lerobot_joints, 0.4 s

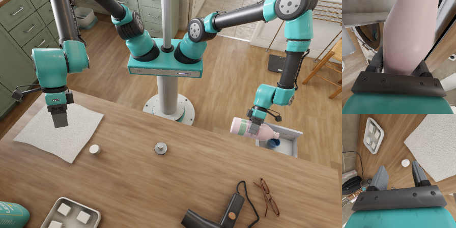R joints -5 23 104 -51 27 -83, 703 -295 367, 57 -2 -82, -69 -55 -47, 58. L joints 39 34 108 92 27 122, 546 472 89, 72 -25 -65, 62 -21 76, 62. Camera 982 107 913, -52 -4 -86, -8 100 0
{"right_j1.pos": -5.4, "right_j2.pos": 23.2, "right_j3.pos": 104.0, "right_j4.pos": -50.9, "right_j5.pos": 26.8, "right_j6.pos": -82.6, "right_grip.pos": 62, "left_j1.pos": 38.7, "left_j2.pos": 34.2, "left_j3.pos": 108.1, "left_j4.pos": 91.5, "left_j5.pos": 27.3, "left_j6.pos": 122.0, "left_grip.pos": 66}

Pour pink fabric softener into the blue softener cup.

{"right_j1.pos": -5.3, "right_j2.pos": 23.2, "right_j3.pos": 104.0, "right_j4.pos": -50.9, "right_j5.pos": 26.8, "right_j6.pos": -82.6, "right_grip.pos": 62, "left_j1.pos": 38.3, "left_j2.pos": 34.0, "left_j3.pos": 107.4, "left_j4.pos": 87.4, "left_j5.pos": 28.3, "left_j6.pos": 128.4, "left_grip.pos": 56}
